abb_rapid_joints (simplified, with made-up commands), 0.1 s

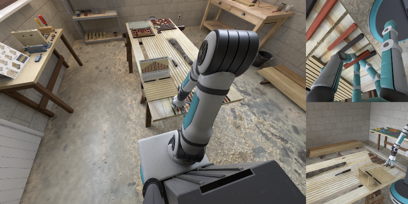R joints 24 17 139 1 19 -111, 394 -146 792, 8 -3 -100, 6 100 -3, 11, tips 0 -14 146, 98 -32 141, 8 10 146, -8 10 145, -95 -31 143. Torso joints 604. Base. Head -15 56. Camera 9 168 1538, 54 -14 -83, -26 -97 0
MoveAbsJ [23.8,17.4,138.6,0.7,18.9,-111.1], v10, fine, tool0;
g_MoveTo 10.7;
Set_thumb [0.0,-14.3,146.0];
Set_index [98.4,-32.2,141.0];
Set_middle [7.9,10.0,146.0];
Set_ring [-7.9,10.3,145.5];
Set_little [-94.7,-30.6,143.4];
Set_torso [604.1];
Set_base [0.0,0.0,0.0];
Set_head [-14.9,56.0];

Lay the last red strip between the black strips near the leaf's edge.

MoveAbsJ [24.9,18.1,139.7,0.5,17.0,-114.3], v100, fine, tool0;
g_MoveTo 0.0;
Set_thumb [0.0,-5.3,141.2];
Set_index [100.4,-32.5,140.0];
Set_middle [5.9,2.9,142.0];
Set_ring [-6.7,3.3,142.3];
Set_little [-99.2,-32.0,139.6];
Set_base [0.2,0.1,0.0];
Set_head [-14.7,56.0];
